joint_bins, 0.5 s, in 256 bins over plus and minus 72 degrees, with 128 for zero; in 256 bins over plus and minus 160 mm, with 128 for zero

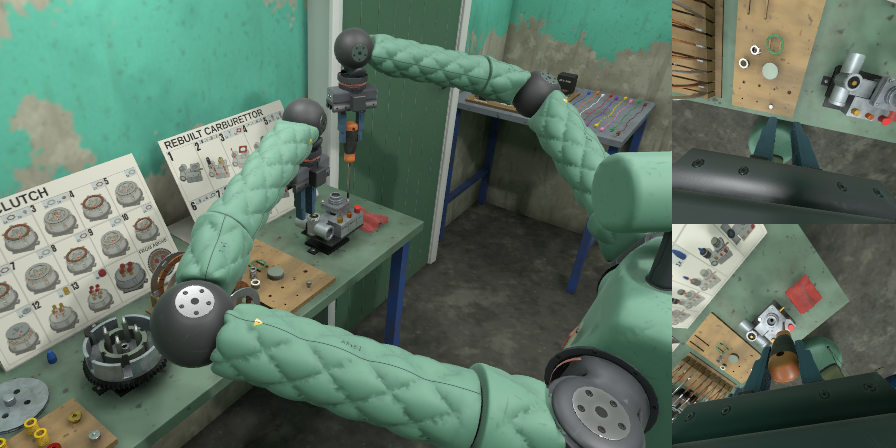R joints 117 39 -92 92 112 -104 -95, 780 -179 1120, 0 0 -100, -50 -87 0, 31. L joints 104 32 -82 101 -75 102 -109, 733 44 1027, 0 0 -100, 0 -100 0, 21. Torso joints 451. Base. Camera 49 835 1626, 52 -68 -52, -79 -61 2

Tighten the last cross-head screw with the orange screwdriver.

126 128 131 128 126 126 97 0 128 128 128 128 128 128 128 48 128 128 128 128
